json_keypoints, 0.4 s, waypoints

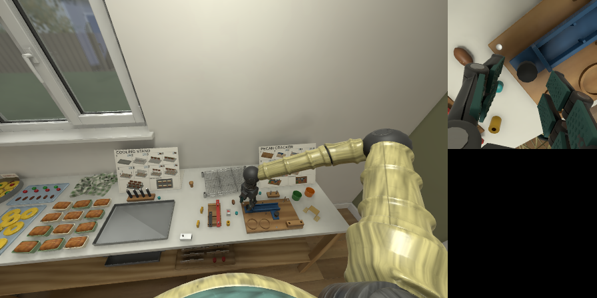R 581 -311 100, 0 0 -100, -91 -42 0, 52. Base. Camera 132 -28 869, 77 -24 -60, -30 -95 0
{"arm": {"points": [581.0, -310.6, 219.6, 614.0, -295.7, 99.6, 548.2, -325.8, 99.6]}, "base": [0.0, 0.0, 0.000]}

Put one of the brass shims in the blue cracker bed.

{"arm": {"points": [598.0, -261.3, 237.9, 620.8, -233.4, 117.9, 574.8, -289.1, 117.9]}}
